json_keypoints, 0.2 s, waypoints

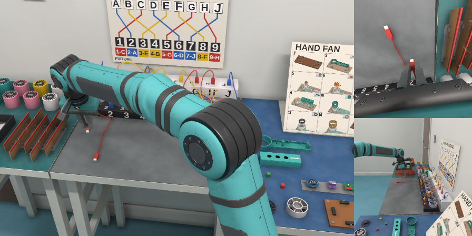R 875 163 870, 19 -15 -97, 58 81 -1, 13. Base. Camera -111 387 1607, 70 -39 -59, -49 -87 0
{"arm": {"points": [852.9, 181.2, 986.8, 865.9, 150.0, 870.4, 885.0, 176.8, 870.1]}, "base": [0.0, 0.0, 0.000]}

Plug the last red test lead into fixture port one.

{"arm": {"points": [870.9, 179.9, 985.0, 918.6, 130.9, 885.9, 930.4, 147.0, 885.6]}, "base": [0.1, -0.2, 0.000]}
